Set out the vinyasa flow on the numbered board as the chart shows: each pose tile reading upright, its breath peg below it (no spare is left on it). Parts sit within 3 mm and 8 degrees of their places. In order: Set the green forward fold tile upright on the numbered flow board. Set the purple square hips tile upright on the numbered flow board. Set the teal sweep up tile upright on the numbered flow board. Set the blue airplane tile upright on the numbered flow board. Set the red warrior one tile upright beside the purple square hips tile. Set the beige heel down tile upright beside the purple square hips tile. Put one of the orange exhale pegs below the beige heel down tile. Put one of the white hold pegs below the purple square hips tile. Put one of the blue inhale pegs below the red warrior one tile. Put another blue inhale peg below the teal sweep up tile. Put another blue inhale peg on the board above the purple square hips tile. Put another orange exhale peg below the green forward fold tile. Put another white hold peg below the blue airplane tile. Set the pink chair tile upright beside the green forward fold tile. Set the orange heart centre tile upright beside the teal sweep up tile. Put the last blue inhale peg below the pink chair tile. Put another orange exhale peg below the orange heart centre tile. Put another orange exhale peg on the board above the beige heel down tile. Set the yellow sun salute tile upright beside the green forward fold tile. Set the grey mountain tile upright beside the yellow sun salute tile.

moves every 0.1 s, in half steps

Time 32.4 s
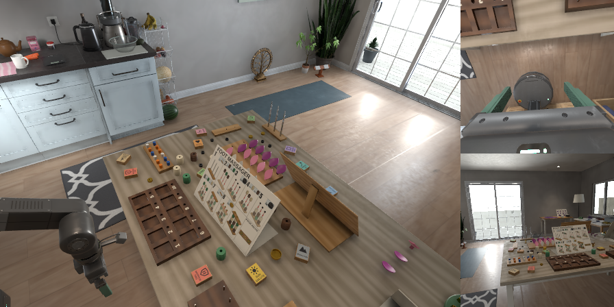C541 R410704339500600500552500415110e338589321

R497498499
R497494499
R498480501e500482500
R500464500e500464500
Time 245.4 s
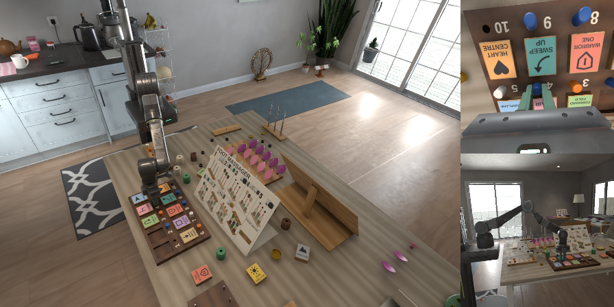C541 R417753450500600500553500416017e411636522

hold
R501498502500500500510
R501498504500500500508
hold
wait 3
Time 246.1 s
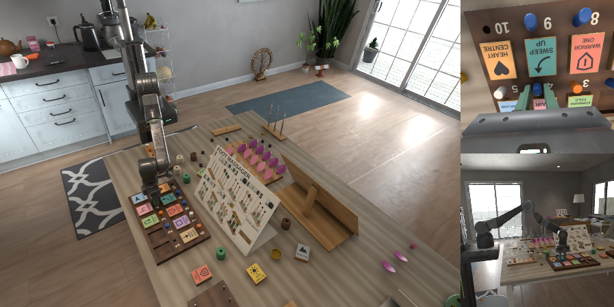C541 R418753450500600500554500416025e412635522

R498496501
R498482501
R500464504
R497444525
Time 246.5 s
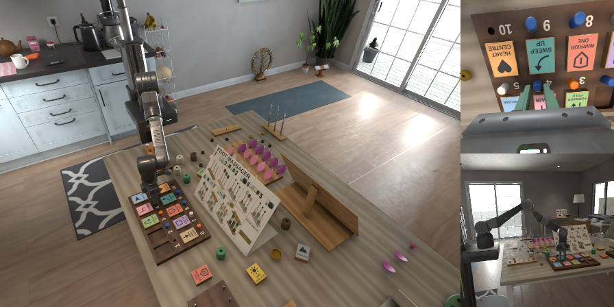C541 R417748451500600500553500416025e411633523

R490434551
R483434582
R477444606
R474456620
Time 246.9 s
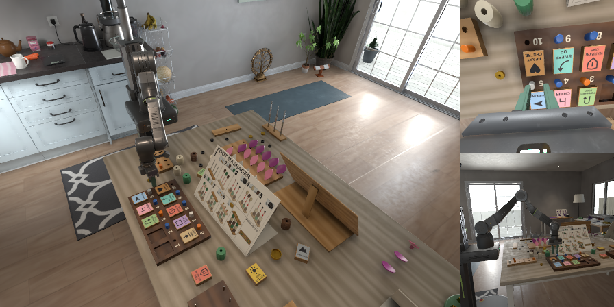C541 R413735469500600499553500416025e409614534

R473464624
R475470622
R477474612
R481480589
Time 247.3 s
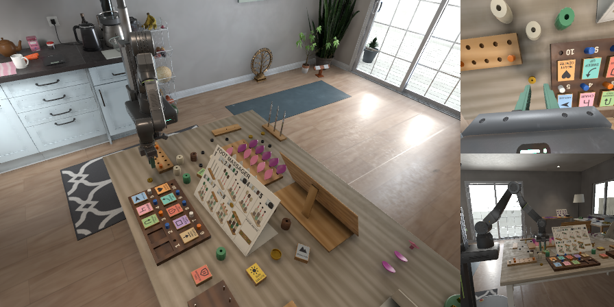C541 R408729493500600499553499415025e406598548

R486488563502500499500
R493494533
hold
hold
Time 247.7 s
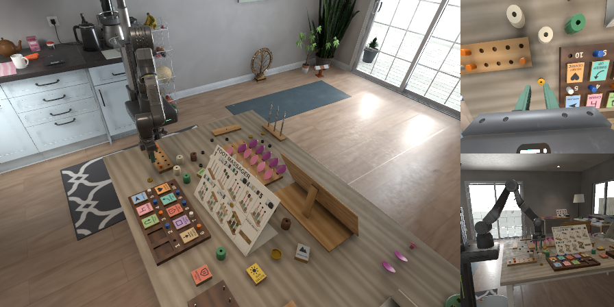C541 R407728499500600500553500415025e404594553

hold
B499500500
B492500500
R499498503 B480500500
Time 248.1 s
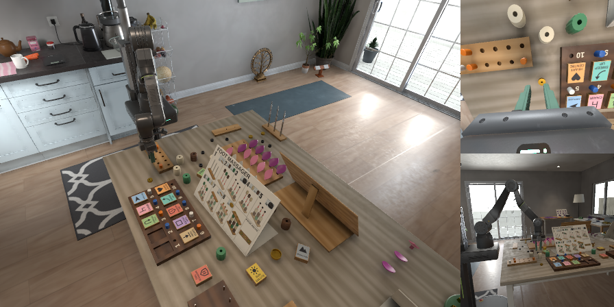C541 R406728500500600500553500415025e404594553

B465500500
B452501500
B444501500
B440501500
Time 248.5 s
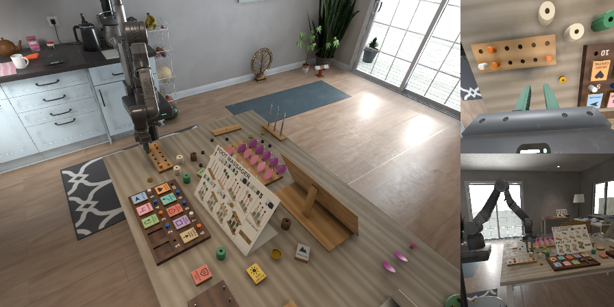C541 R394728519500600500553500415025e394593570

B440500500
B443500500
B451500500
B462501500
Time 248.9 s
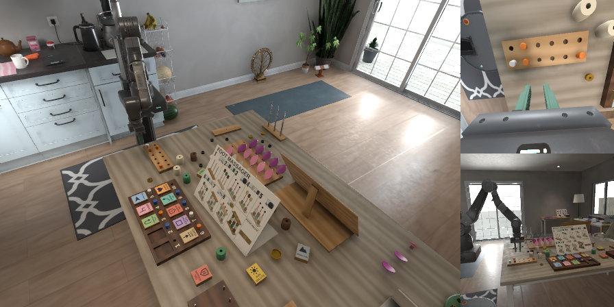C541 R382728538500600500553500415025e381594590

B475501500
hold
B498497502
B500491506
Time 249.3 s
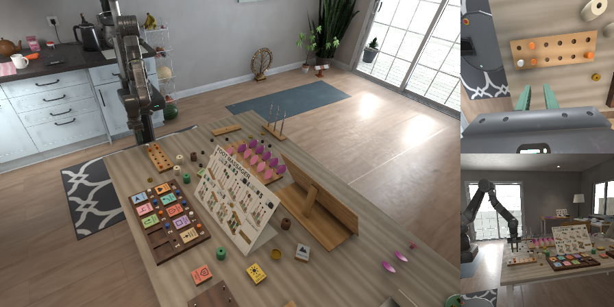C541 R380728541500600500554500416025e377594595

B497484511
B494477514
B492471518
B492466522
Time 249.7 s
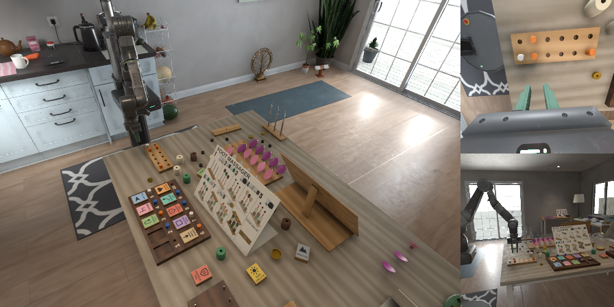C541 R376728540500600500558500418025e372594593

B491461526
B490455530
B489449533
B488445536
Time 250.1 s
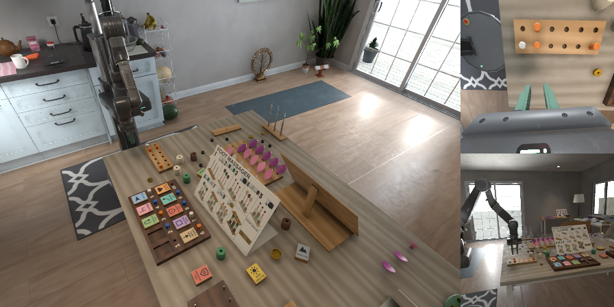C541 R369728535500600500565500424025e361594589

B487441538
B487438540
B486434543
B486432545
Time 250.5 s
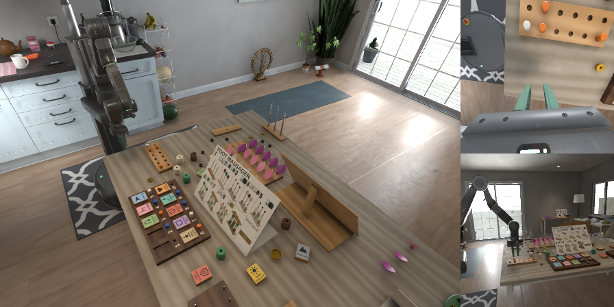C541 R360728529500600500574500433025e345594581

B486430546
B485429546
B485427547
B485427547
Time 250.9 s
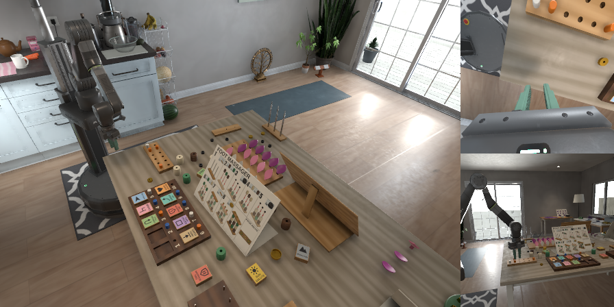C541 R351728520500600500582500443025e329594570

B485427547
B485429547
B486430546
B486432544
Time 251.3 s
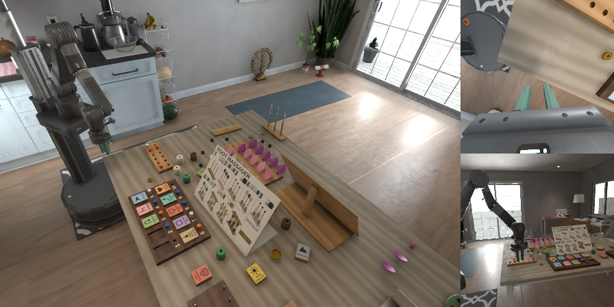C541 R343728510500600500590500455025e315594556

B486435542
B487438540
B488442538
B489446536
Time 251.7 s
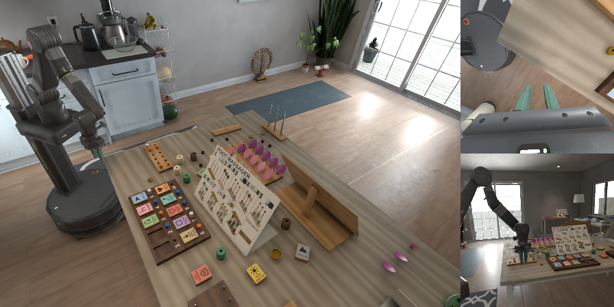C541 R337728500500600500594500466025e304594543

B489451533
B490456529
B491461525
B492467521
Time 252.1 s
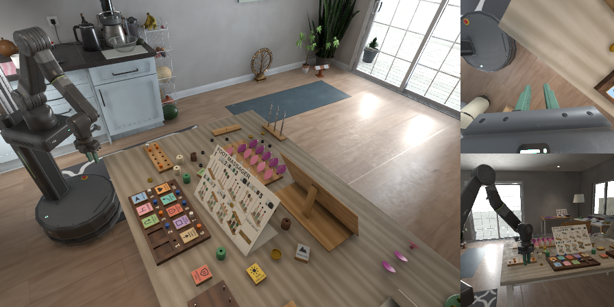C541 R334728493500600500597500474025e297594532

B494473518
B495479514
B497485510
B498492505
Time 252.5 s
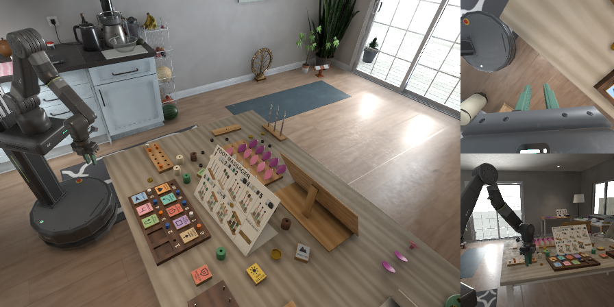C541 R333728490500600500598500478025e294594527

hold
B501497502
B504492504
B507486507
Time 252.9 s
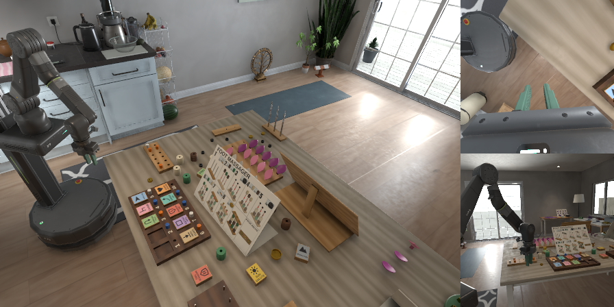C541 R334728489500600500598500479025e294594526

B509482509
B511478512
B513473514
B515469516
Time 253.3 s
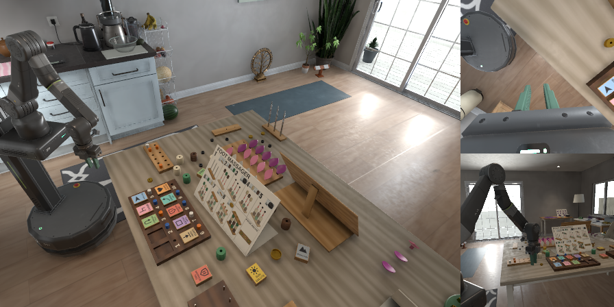C541 R340728483500600500598500482025e298594518

B518465518
B520461521
B522458523
B523454524
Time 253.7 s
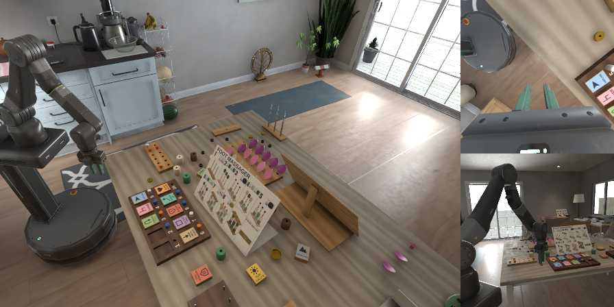C541 R349728472500600500599500489025e305594506

B525451526
B527448528
B528445529
B529442531
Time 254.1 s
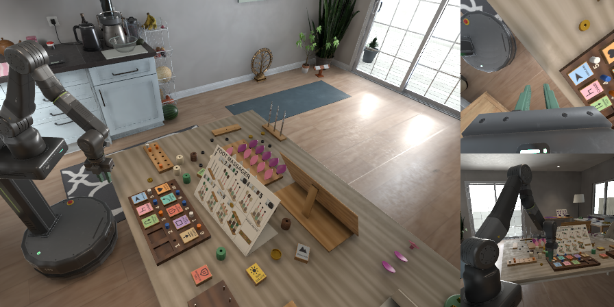C541 R363728459500600500600500497025e316594489

B531440532
B533438533
B533436534
B534435535
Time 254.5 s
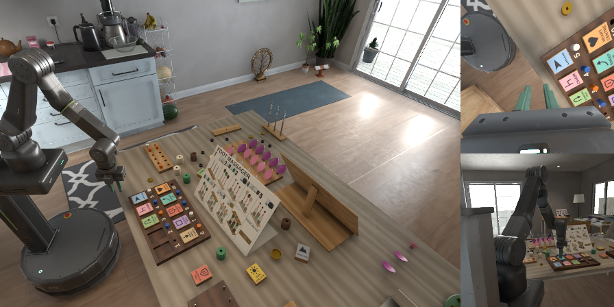C541 R381728445500600500600500507025e331594470

B534434535
B535434535
B535433536
B535433536
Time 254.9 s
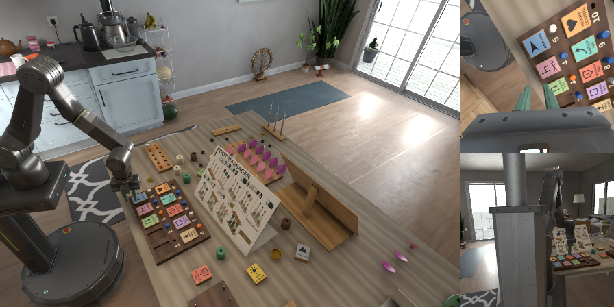C541 R402728432500600500598500518025e349594452

B535433536
B535433536
B535434536
B534435535
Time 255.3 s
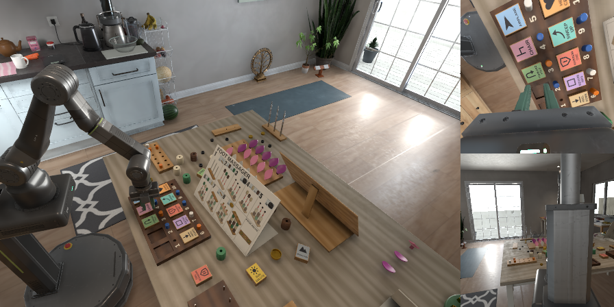C541 R423728422500600500596500528025e369594436

B533437533
B532438532
B531440532
B529442531
